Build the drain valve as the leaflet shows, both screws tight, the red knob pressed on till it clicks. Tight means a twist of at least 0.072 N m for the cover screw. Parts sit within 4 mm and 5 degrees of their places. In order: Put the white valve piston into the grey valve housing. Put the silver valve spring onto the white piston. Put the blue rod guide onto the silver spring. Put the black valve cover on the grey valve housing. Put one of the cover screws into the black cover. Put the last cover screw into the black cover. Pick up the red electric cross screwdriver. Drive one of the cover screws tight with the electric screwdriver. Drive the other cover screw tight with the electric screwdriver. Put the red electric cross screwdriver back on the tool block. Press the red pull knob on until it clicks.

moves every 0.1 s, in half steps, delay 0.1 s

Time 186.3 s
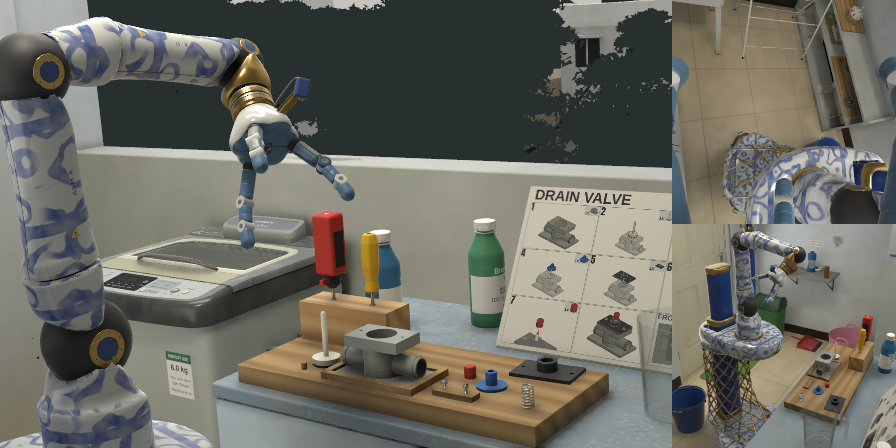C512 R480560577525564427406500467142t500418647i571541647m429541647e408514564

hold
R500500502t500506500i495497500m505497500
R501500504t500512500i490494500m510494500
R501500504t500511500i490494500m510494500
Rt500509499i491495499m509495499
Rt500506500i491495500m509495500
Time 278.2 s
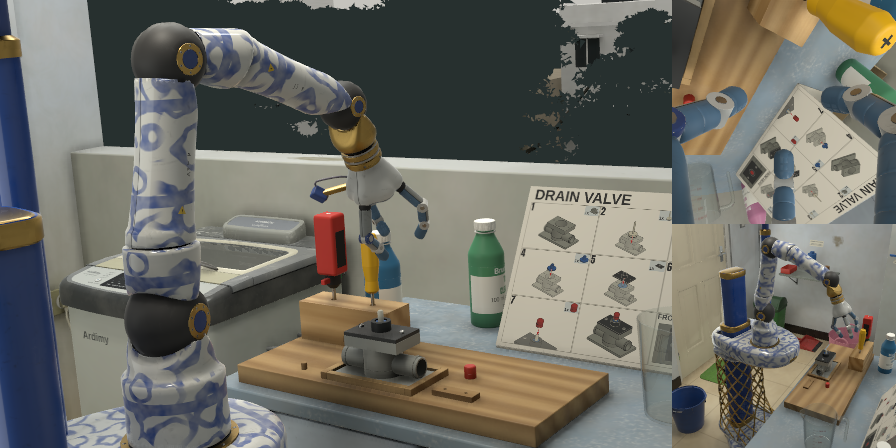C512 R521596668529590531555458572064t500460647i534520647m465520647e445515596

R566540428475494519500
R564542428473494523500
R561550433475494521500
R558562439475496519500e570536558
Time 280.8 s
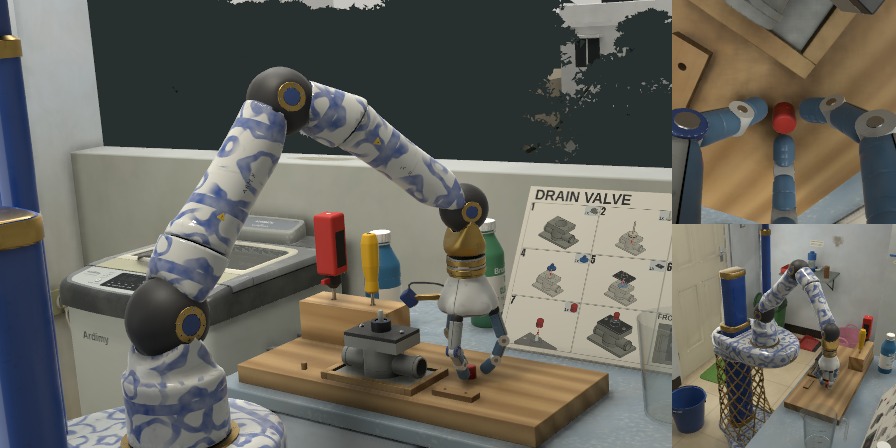C512 R544642640501600501555498583029t500477646i519511646m481511646e478533621

Rt500505500i496498500m504498500
Rt500505500i496498500m504498500
Rt500506500i495497500m504497500
Rt500505500m504498500
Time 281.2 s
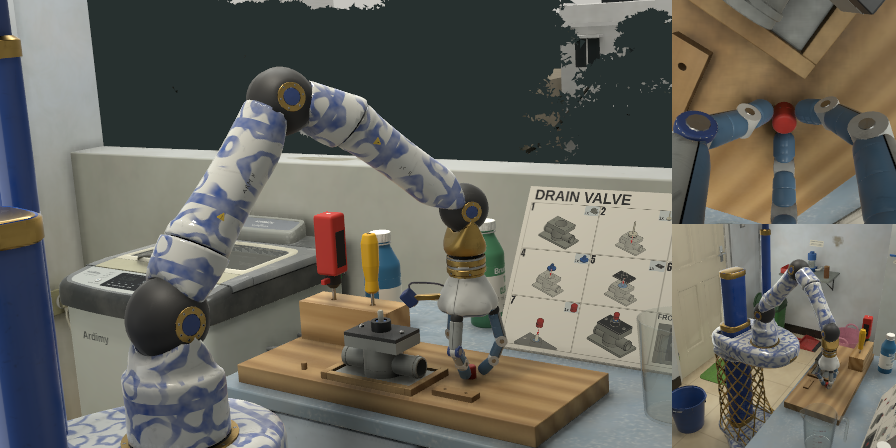C512 R544642640501600501555498583020t500483647i515509647m484509646e478533621

Rt500501500i500499500m504497500
Rt500506497i493496496m507496496
Rt500515492i482489488m517490489
Rt500518490i478487486m520488486
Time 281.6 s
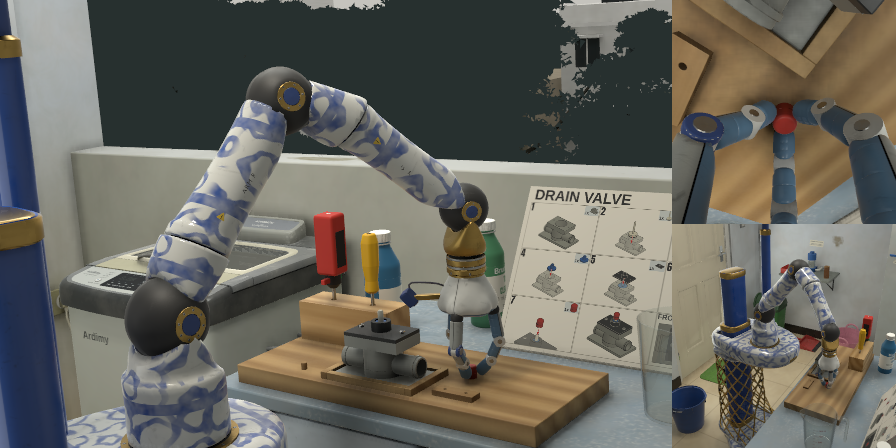C512 R544642640501600501555498583015t500485647i514508647m487508647e478533621

R498496500i479488487
R496480499500498500500m519489488
R494460501500494500500
R485440505500486500500
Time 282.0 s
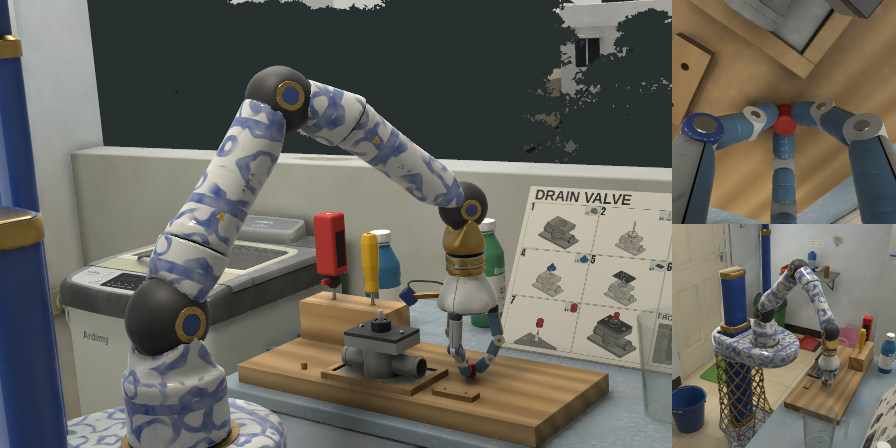C512 R543640640501600501555498583012t500486646i513508646m488507646e477532620

R474432507500478500500
R464436507500472500500t500517491i478487486m520489487
R460446508498466500500t500519489i476485483m523487484
R459456510498466502500t500521488i474484481m525486482
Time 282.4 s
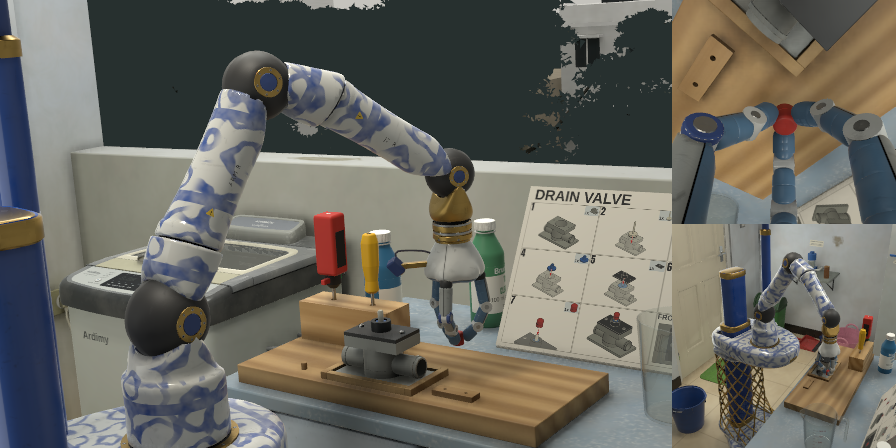C512 R538627641502600502542498591012t500486646i513508646m488507646e469526615

R459462510500466502500t500522486i473484479m526485480
R459468510500466500500
R459468510500464500500t500517491i479487486m520489487
R459470510500464502500t500515492i480487487m519490488
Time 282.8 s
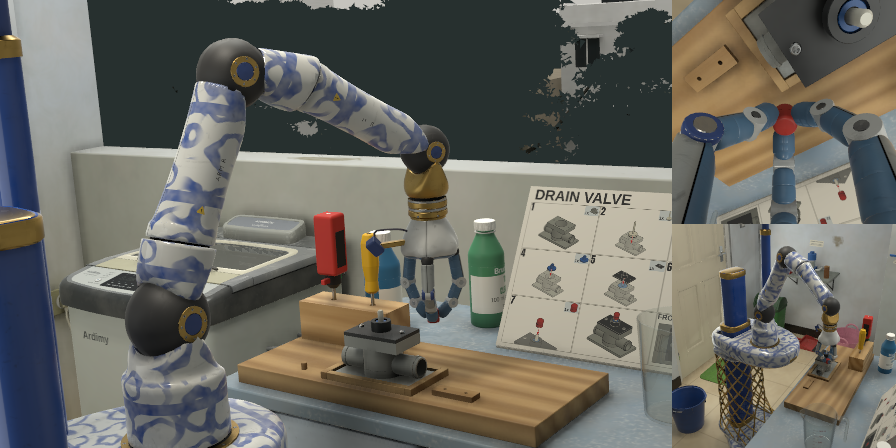C512 R530619643502600501518498598012t500487646i512508646m488507646e462521610

R460472508500466502500
R460474508500466500500
R459474510500466500500
R459474510498466500500
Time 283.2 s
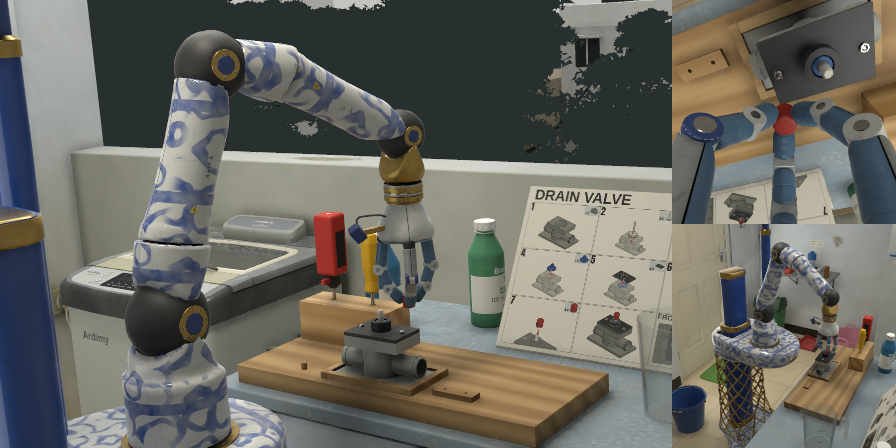C512 R521612646501600502491499600012t500486646i513507646m488507646e456518605

R461476508498468500500
R468490508500472502500
R476504505500478502500
R487506503
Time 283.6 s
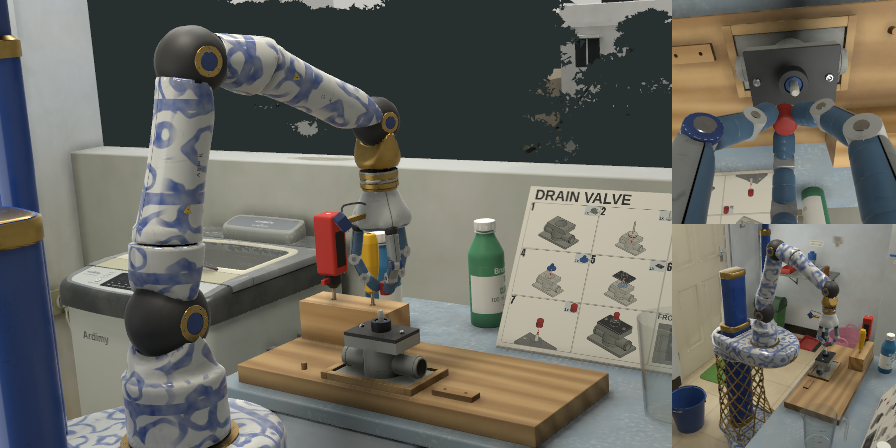C512 R513608648501600501468499595012t500486646i513507646m488507646e451516601

R496502501
hold
hold
R500516502
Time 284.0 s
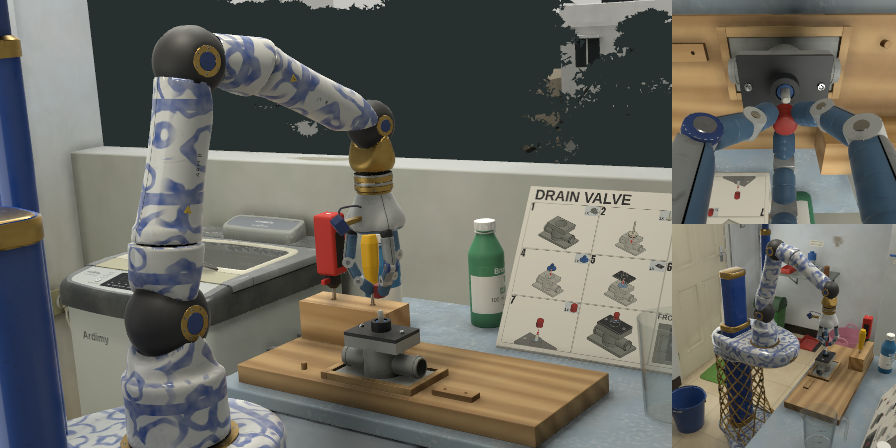C512 R511609648501600501464500593012t500486646i513507646m488507646e450516601

R499530504500500502500
R500530502
R500524500
R498518500
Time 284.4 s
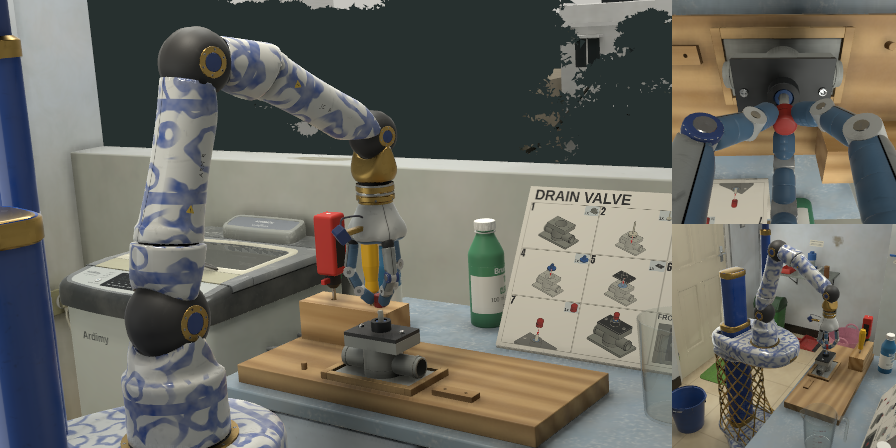C512 R511614649500600500464499593012t500486646i513507646m488507646e452517603

R500516500
R500516500
R500516500
R500516500t500518491i477486485m522489486
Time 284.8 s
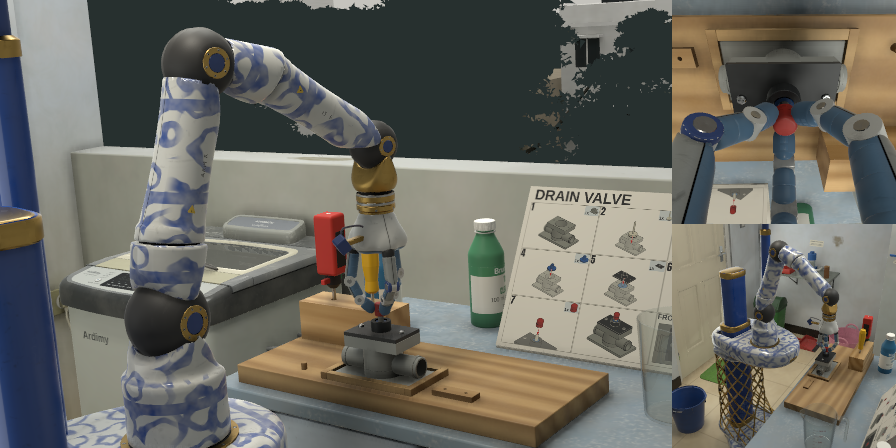C512 R511617648500600501464499593012t500487646i513507646m488507646e453517604

Rt500520489i475485482m524487484
Rt500522487i472484480m526485481
hold
Rt500517491i478487486m520488487
R500508502t500506497i492495496m507496496
R500502502t500499500i501500500m500501500
R500500500t500499500m499501500
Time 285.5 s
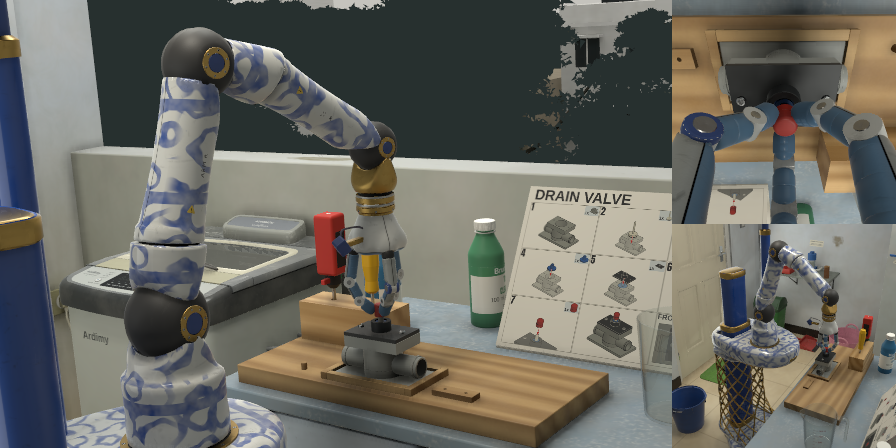C512 R511617648500600501464499593013t500486646i513508646m488507646e453517604

R500502500t500498500i501501500m499501500
Rt500498500i501501500m498501500
Rt500494500i505503500m495503500
Rt500487500i511506500m489506500
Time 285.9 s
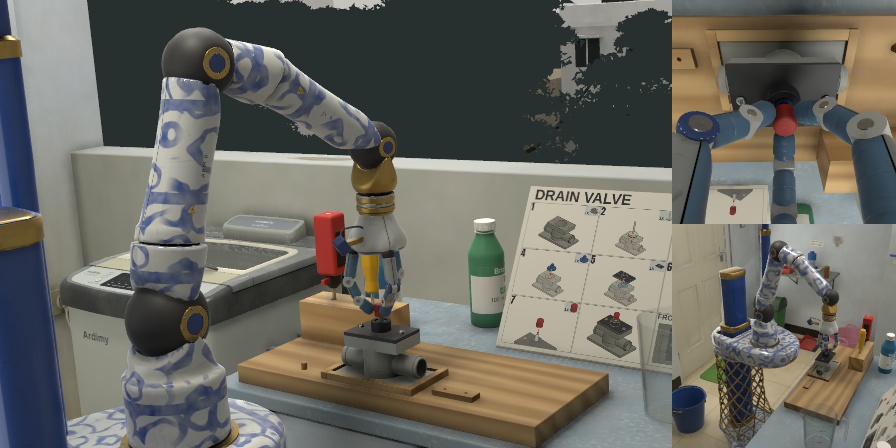C512 R511617648500600501464499593018t500484646i515509646m486508646e453517604

R500496500t500485500i513507500m487507500
R500476500i509505500
R498452498500500498500
R489432492506500491500m498502500
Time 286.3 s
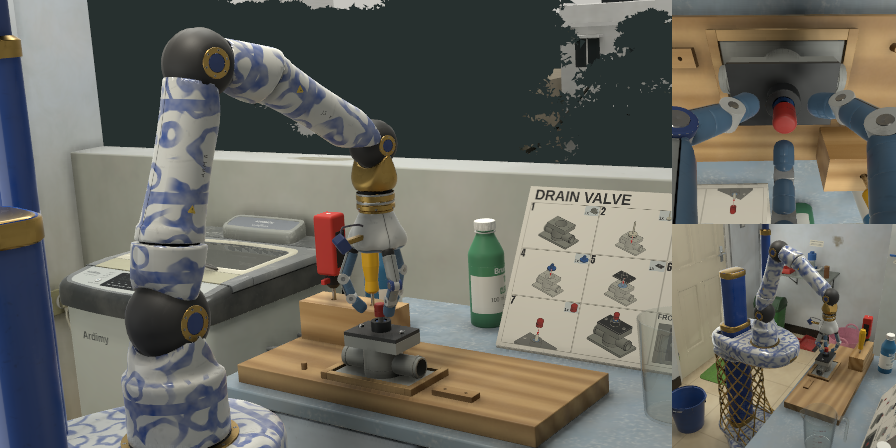C512 R511615649500600501464499593045t500469646i527515646m474515646e452517603

R481424482513500484500m499501500
R469434473519500477500
R464450468522500474500
R462458467522500472500e421508389
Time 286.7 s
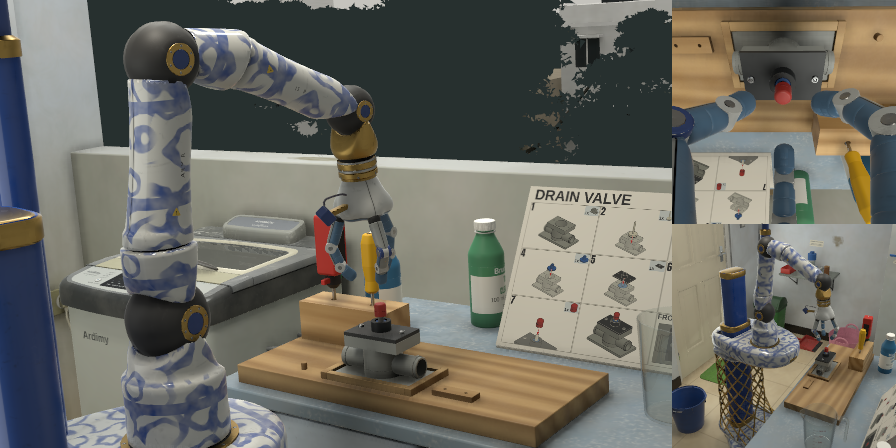C512 R507601645511599510463495593049t500467646i528516646m472516646e441514589

R464460468522500472500e424518394
R469466471519500475500
R476474479514500482500
R486486489508500491500
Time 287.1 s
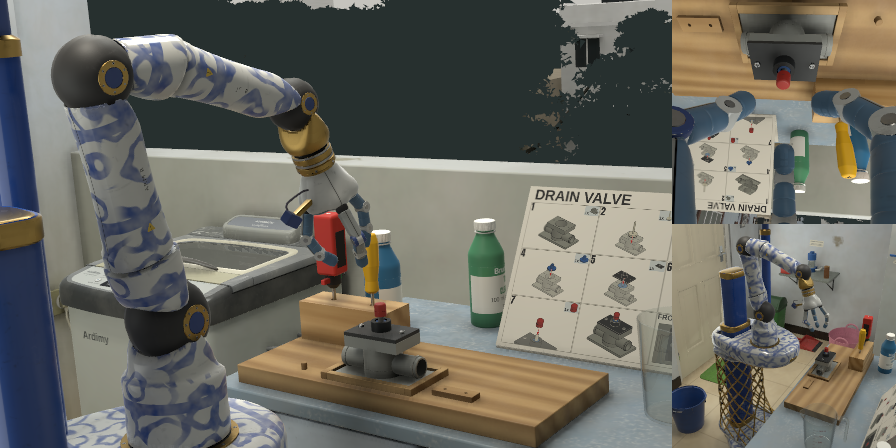C512 R500592639531592526462487591049t500467646i528516646m472516646e424517567

hold
hold
hold
hold
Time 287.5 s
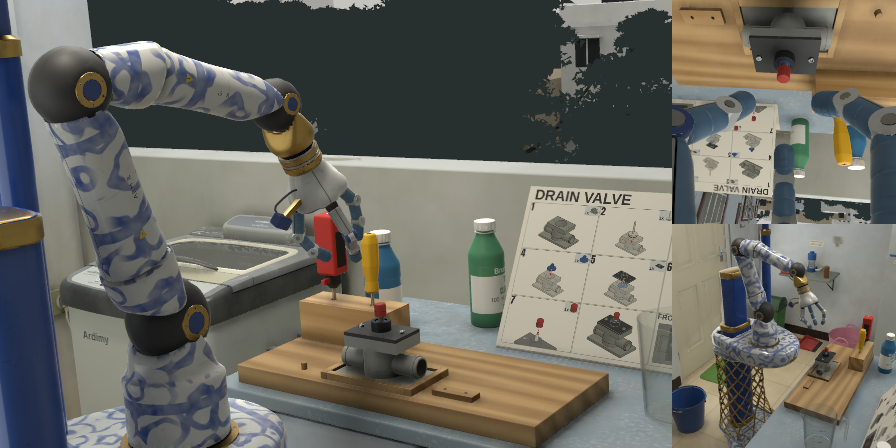C512 R498590638534589529461485591049t500467646i528516646m472516646e420519562

hold
hold
hold
hold
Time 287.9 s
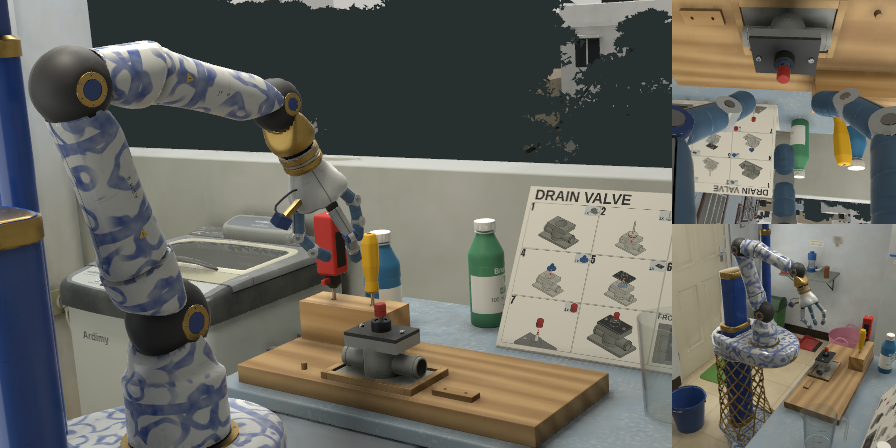C512 R498590638534589529461485591049t500467646i528516646m472516646e420519563

hold
hold
hold
hold
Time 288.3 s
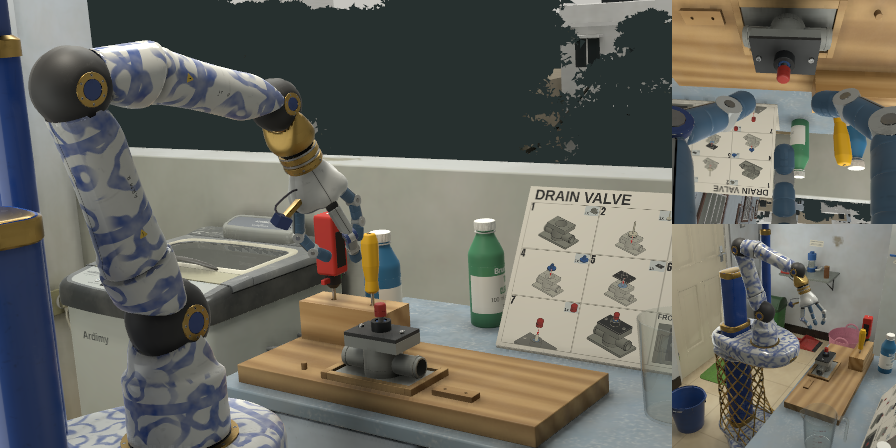C512 R498590638534589529461485591049t500467646i528516646m472516646e420519563

done
